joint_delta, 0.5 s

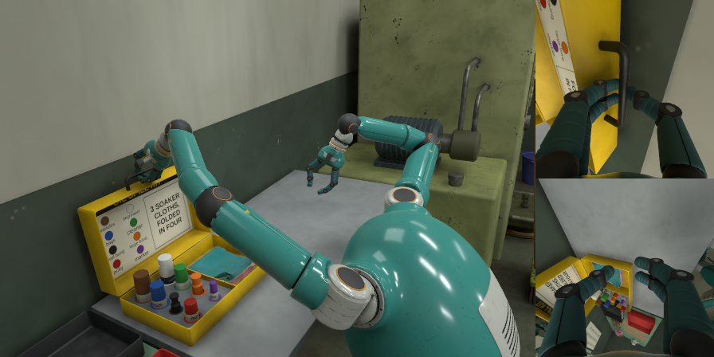R joints 122 116 -59 130 119 -81 -134, 392 -289 1086, 39 24 -89, -91 0 -41, 28, tips 0 -23 145, 12 22 147, -12 22 146. L joints 141 39 -82 44 77 -68 -141, 792 102 1213, 79 0 -61, 61 1 79, 4, tips 0 8 144, 12 -13 146, -12 -13 146. Torso joints 384. Base. Camera -200 894 1643, 52 -77 -37, -84 -53 -6

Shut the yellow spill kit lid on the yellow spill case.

R500500500501500500500499t500500500i500500500m500501500 L521611504744481435631496t500480488i500517492m500518492 B500500500
